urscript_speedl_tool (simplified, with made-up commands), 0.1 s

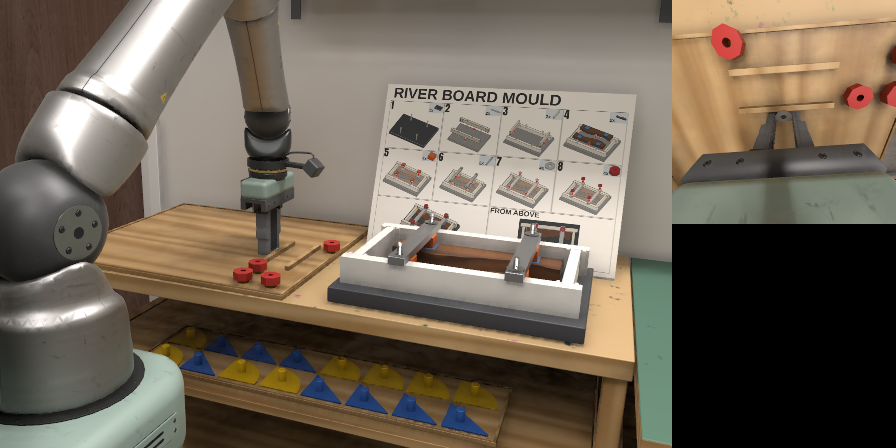R -110 353 1124, 0 100 0, -36 0 -93, 23. Base. Camera 375, 0 27 96, 100 -2 0

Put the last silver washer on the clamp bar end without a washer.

speedl(in_tool([0.021, 0.008, -0.089, 0.00, 0.00, 0.00]), a=5)
rq_move(225)
set_base([0.000, 0.000, 0.00])
